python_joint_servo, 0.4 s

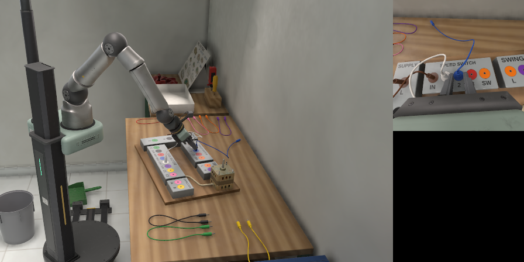R joints 86 39 16 113 91 18 -132, 304 -519 940, 56 -32 -77, -49 -87 0, 23. Torso joints 580. Base. Camera -995 -1537 1805, 71 55 -43, 63 -77 5
arm.servo_j([1.499, 0.679, 0.284, 1.977, 1.580, 0.306, -2.304])
arm.gripper.move(0.023)
torso.move(0.580)
base.move(0.000, 0.000, 0.000)

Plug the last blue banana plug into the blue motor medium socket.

arm.servo_j([1.461, 0.508, 0.202, 2.020, 1.321, 0.391, -1.956])
